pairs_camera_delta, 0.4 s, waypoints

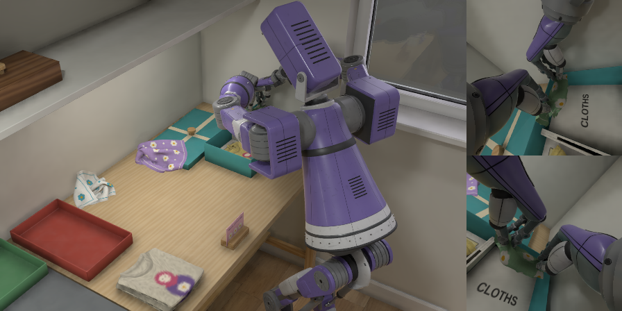R 116 -229 2413, -8 79 61, -80 -41 43, 0, tips 17 34 124, 21 49 125, 7 49 125, -13 47 122. L 69 -190 2356, 4 79 61, 6 61 -79, 0, tips 15 -39 125, 21 -54 127, 4 -51 126, -13 -47 122. Base. Camera 1281, 0 -83 -55

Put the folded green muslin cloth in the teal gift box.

R: position x=-1 y=+27 z=+18 grip=-1 thumb thumb_x=+2 thumb_y=+32 thumb_z=-15 index index_x=-3 index_y=-21 index_z=-10 middle middle_x=-2 middle_y=-8 middle_z=-5 ring ring_x=+0 ring_y=+1 ring_z=+0 | L: position x=-2 y=+28 z=+18 rotation rx=-0.1 ry=+0.0 rz=+0.0 thumb thumb_x=+5 thumb_y=-36 thumb_z=-18 index index_x=-2 index_y=+23 index_z=-10 middle middle_x=+1 middle_y=+10 middle_z=-5 ring ring_x=+0 ring_y=-1 ring_z=+0 | base forward=+0 left=+0 turn_left=+0.0
